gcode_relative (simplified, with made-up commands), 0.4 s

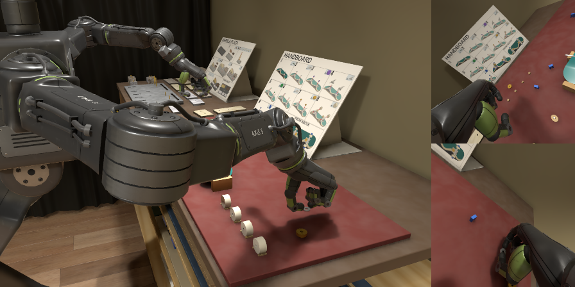R 523 -318 29, -1 0 -100, 100 0 -1, 3, tips 17 33 107, 19 59 108, 6 44 66, -10 41 59, -21 40 54. L 470 303 131, 0 0 -100, -94 33 0, 16, tips 17 -25 106, 17 -69 108, 6 -43 74, -10 -40 66, -21 -39 60. Base. Camera 136 -851 425, 31 88 -36, 94 -34 -1

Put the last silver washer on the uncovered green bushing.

T1 G91 G1 X-34.0 Y73.4 Z25.6 A0.0 B0.0 C0.0 S0.0
T1 M100 (middle) 0.0 0.0 -1.3
T1 M100 (ring) -0.9 1.1 -1.7
T1 M100 (little) -0.4 1.2 -1.2
T2 G91 G1 X0.0 Y0.0 Z0.0 A0.0 B0.0 C0.0 S16.2
